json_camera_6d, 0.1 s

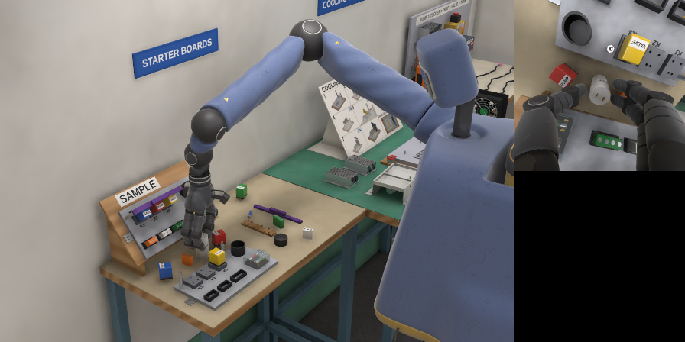R -155 191 1876, 0 90 44, -40 40 -83, 42, tips 0 -33 176, 15 31 178, -15 32 177. Camera 1069, -1 -89 -45
{"arm": {"position": [-0.155, 0.191, 1.876], "rotation": [0.918, 0.172, -0.356, -0.395, 0.401, -0.826], "gripper": 0.042, "thumb": [0.000, -0.033, 0.176], "index": [0.015, 0.031, 0.178], "middle": [-0.015, 0.032, 0.177]}}

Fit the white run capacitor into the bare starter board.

{"arm": {"position": [-0.156, 0.191, 1.876], "rotation": [0.918, 0.173, -0.356, -0.396, 0.401, -0.826], "gripper": 0.034, "thumb": [0.000, -0.029, 0.176], "index": [0.015, 0.027, 0.178], "middle": [-0.015, 0.028, 0.177]}}
